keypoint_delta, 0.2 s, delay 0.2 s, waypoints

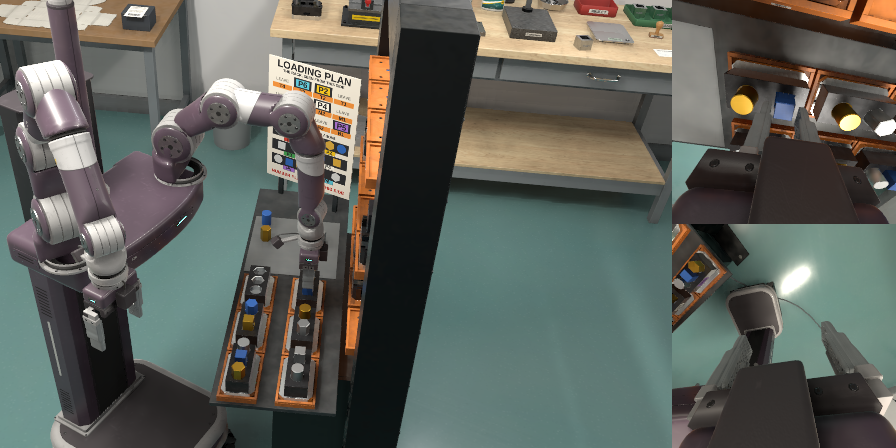R -348 1039 1000, 0 100 1, -47 1 -88, 94. L 23 1303 1464, 1 100 0, -5 1 -100, 33. Base. Camera 1399, 4 60 80, 100 -7 0

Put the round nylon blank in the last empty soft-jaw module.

R500500501498500499500499498 L480474555498499492498500506 B500499500
